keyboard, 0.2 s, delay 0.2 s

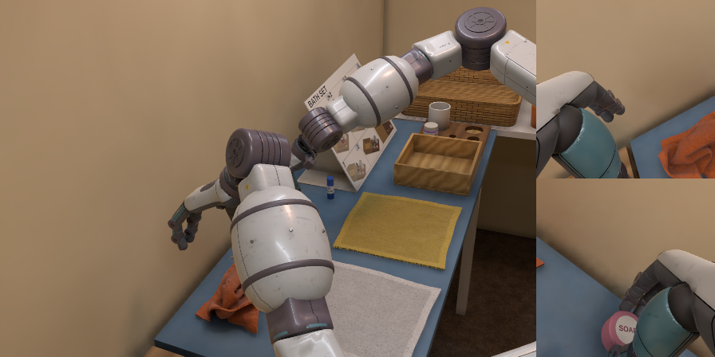R -42 821 1251, 0 100 -1, -95 0 32, 45, tips 22 24 153, 29 89 155, 6 90 154. L -149 659 893, 0 100 0, 92 0 -40, 119, tips 22 14 152, 30 -130 154, 6 -130 154. Camera 1693, -4 50 86, 100 8 0

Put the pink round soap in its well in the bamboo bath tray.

R> d32 r17 w7 e2 x15
